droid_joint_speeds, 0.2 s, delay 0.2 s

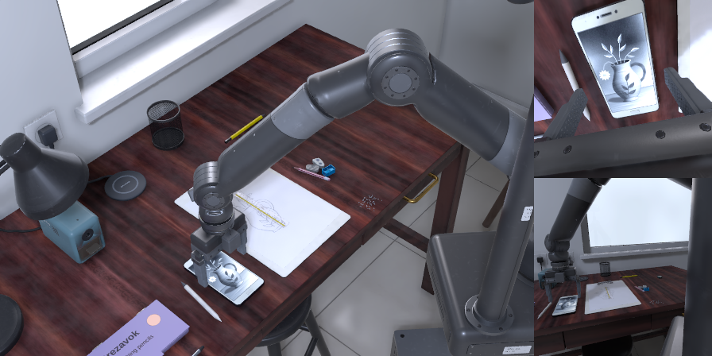R joints -79 47 10 87 -9 47 46, 102 649 43, -1 0 -100, 72 -70 -1, 103. Camera -859 551 1207, 72 0 -69, -4 -100 -4

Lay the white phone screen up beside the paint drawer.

[0.00, 0.10, -0.01, -0.01, -0.01, -0.08, 0.00, 0.07]
